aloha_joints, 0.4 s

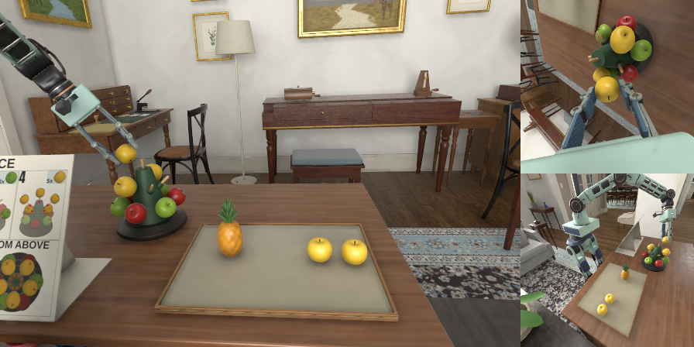R joints -29 61 -11 56 -27 63 0, 710 135 209, 28 -48 -83, -51 66 -55, 49. Torso joints 424. Base. Camera -77 -361 417, 93 14 -33, 14 -99 -5
[-0.505, 1.063, -0.188, 0.971, -0.471, 1.095, -0.002, 0.36, 0.424, 0.000, 0.000, 0.000]

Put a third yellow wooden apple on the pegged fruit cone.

[-0.548, 1.130, -0.175, 0.955, -0.492, 1.111, -0.037, 0.31, 0.424, 0.000, 0.000, 0.000]
